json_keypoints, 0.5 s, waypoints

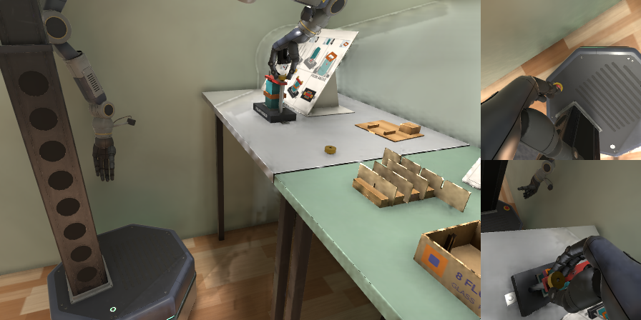R 524 -231 944, 0 0 -100, -45 89 0, 23, tips 14 27 124, 24 65 126, 6 65 125, -10 40 66, -21 40 59. L 42 153 564, -16 -71 -69, 2 -70 72, 96, tips 15 12 123, 21 -106 124, 4 -106 125, -13 -107 122, -28 -104 102. Base. Camera -106 -953 1109, 50 75 -43, 84 -55 1
{"right": {"points": [524.0, -230.7, 1063.7, 534.1, -249.8, 943.8, 514.7, -211.5, 943.7], "thumb": [14.3, 27.2, 124.3], "index": [23.6, 65.1, 125.8], "middle": [6.1, 65.3, 125.2], "ring": [-9.7, 39.9, 66.0], "little": [-21.4, 39.5, 59.3]}, "left": {"points": [61.2, 238.2, 646.3, 43.4, 112.6, 605.5, 41.2, 193.5, 522.4], "thumb": [15.0, 12.0, 123.1], "index": [21.1, -105.7, 124.2], "middle": [4.0, -106.2, 125.3], "ring": [-12.6, -106.9, 121.5], "little": [-28.2, -104.4, 102.2]}, "base": [0.0, 0.0, 0.000]}

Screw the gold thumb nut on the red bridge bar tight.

{"right": {"points": [523.4, -231.5, 1061.5, 517.5, -242.2, 941.5, 528.4, -221.5, 941.4], "thumb": [18.9, 59.9, 111.4], "index": [21.6, 47.1, 119.2], "middle": [5.2, 50.0, 118.3], "ring": [-9.7, 39.9, 61.2], "little": [-20.5, 40.6, 55.1]}, "left": {"points": [61.2, 238.1, 646.3, 43.4, 112.5, 605.5, 41.2, 193.3, 522.4]}, "base": [0.0, -0.2, 0.000]}
